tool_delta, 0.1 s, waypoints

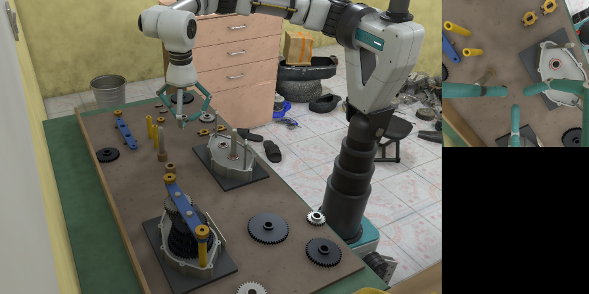R -95 579 917, 1 100 0, 84 -1 -54, 28, tips 0 -21 167, 18 10 167, -18 10 167. Base. Camera 1563, 1 57 82, 100 -1 0

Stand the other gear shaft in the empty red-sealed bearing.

R480452506501499500501t500500500i500500500m500500500 B500500500
